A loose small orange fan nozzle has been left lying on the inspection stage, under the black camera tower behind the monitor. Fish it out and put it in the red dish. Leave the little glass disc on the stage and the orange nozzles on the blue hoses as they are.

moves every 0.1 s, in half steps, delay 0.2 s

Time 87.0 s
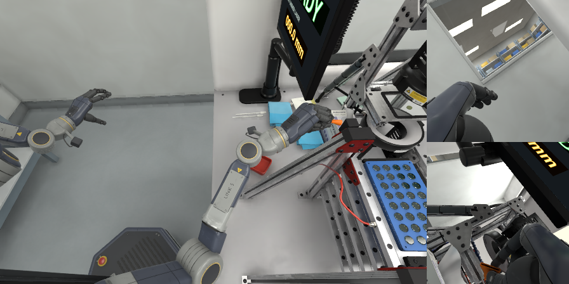C555 R569617344594533506525420554000t515536624i516555625m507544568r490541560l479540554e481650261 L385645393531571563469571436095t515512623i521394624m504394625r487393622l472396602e295584345

R444504507463492494500
R449502508463492494500t501503499i501496499r500500501
R452506504468490500500m500500501l500499501
R455512497472484505500t500504499m500500502r500499502
R460522489475478509500
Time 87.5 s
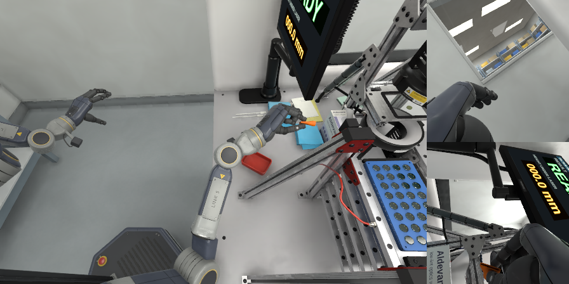C555 R553620346596530502516443580000t516536624i517555626m507544566r490542558l479541553e480654257 L385645393531571563469571436095t515512623i521394624m504394625r487393622l472396602e295585345

R466528482480476515500
R466530482482474516500t500506498i500494498
R464530484480472517500i500493498m500500499r499500499
R466530484480472517500t501507498r499501499l501501499
R500500498500500500500i501492497m500500498r500501498
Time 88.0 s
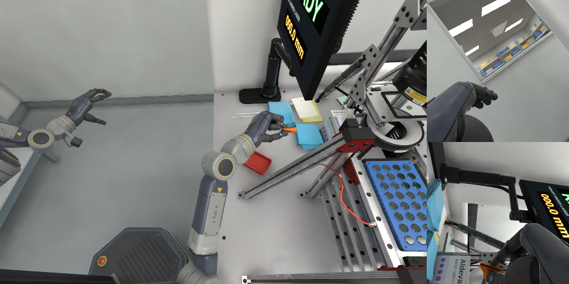C555 R542627344591540513503463593000t515536624i517555626m507544568r490541560l478540554e482655248 L385645393531571563469571436095t515512623i521394624m504394625r487393622l472396602e295585345

Rl500501499
Rm500501498l500500499
Rr500500499
hold
Ri501494498
